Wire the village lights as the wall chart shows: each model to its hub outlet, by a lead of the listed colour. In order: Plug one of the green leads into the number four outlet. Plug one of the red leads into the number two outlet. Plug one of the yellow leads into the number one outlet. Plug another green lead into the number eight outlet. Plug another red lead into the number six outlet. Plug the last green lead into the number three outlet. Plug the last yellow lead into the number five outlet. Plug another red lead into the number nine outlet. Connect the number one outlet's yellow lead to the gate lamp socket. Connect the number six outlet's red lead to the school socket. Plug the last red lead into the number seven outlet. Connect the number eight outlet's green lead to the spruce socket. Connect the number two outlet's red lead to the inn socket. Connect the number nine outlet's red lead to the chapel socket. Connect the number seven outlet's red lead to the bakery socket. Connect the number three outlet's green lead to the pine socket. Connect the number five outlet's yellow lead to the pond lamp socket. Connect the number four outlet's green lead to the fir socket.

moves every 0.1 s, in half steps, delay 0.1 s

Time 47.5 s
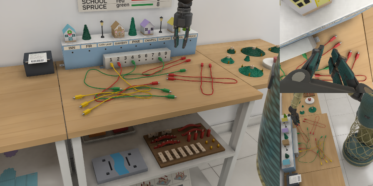C530 R552594550500600500595500467026e596440492

R515498513500514500500
hold
hold
hold
hold
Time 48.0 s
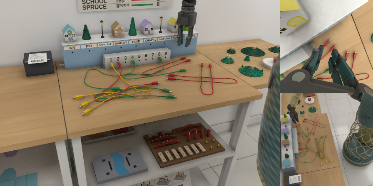C530 R556594554500600500590500455026e596441492

hold
R497500498
hold
hold
hold
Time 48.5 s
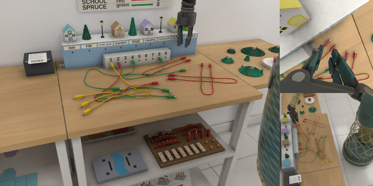C530 R556594554500600500590500456026e596441492

hold
R510498497500512500500
R520498497501526498500
R525498496501532498500e497492493
R523498495500534500500
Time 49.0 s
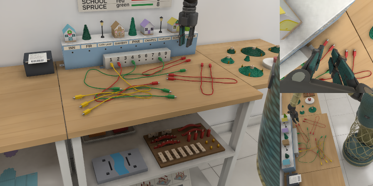C530 R559594554500600500583500445026e595440491

R525498496500534500500
R525498496500534500500
R522498496500532500500
R521498495501528498500
R515498496501518498500
